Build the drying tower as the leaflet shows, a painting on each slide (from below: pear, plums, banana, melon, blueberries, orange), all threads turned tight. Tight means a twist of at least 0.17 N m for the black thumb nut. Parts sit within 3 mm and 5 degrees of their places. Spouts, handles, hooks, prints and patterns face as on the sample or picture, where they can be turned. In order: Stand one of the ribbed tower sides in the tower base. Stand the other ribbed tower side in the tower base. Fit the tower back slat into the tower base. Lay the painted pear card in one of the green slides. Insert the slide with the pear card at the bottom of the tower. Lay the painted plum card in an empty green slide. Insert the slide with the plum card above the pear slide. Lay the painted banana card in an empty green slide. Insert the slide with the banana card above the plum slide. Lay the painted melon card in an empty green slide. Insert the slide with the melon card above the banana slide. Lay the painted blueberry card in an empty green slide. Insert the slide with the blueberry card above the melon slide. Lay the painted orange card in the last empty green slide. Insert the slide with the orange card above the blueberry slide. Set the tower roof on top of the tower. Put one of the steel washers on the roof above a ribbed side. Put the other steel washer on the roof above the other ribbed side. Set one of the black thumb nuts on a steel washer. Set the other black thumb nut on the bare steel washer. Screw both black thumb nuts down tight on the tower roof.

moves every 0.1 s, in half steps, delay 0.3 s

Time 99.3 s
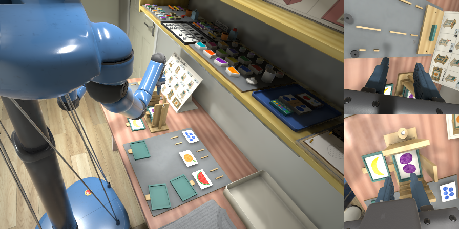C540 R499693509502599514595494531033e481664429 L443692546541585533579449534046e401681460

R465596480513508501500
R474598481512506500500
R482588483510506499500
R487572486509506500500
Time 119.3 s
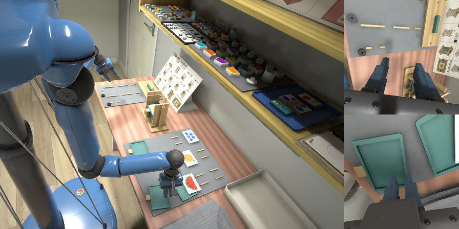C540 R534730374503599490597500525016e453681371 L440692542544585529582449525046e389681460

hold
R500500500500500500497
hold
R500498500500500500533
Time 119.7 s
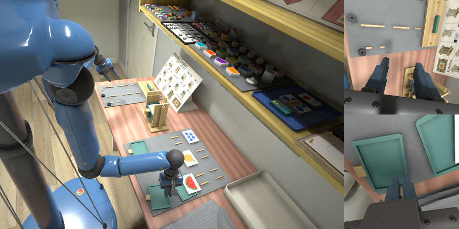C540 R533730374503599490597500525010e453681371 L440692542544585529582449525046e389681460

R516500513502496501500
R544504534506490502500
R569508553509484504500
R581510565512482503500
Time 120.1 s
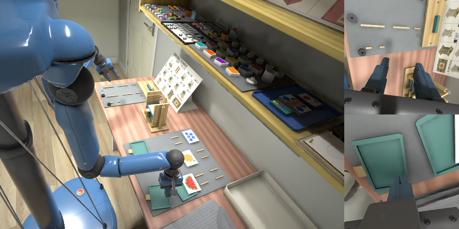C540 R534730375503599490597500525003e455681371 L440692542544585529582449525046e389681460

R571508557512484503500
R551504539508488501500
R525500522504494500500
R508498508
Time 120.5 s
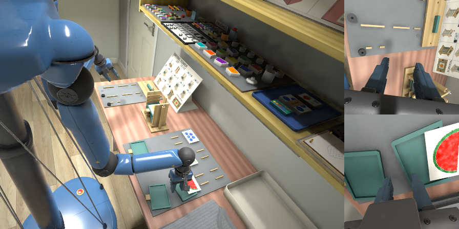C540 R549732387501600497593500537036e472678374 L440692542544585529582449525046e389681460

hold
hold
hold
hold
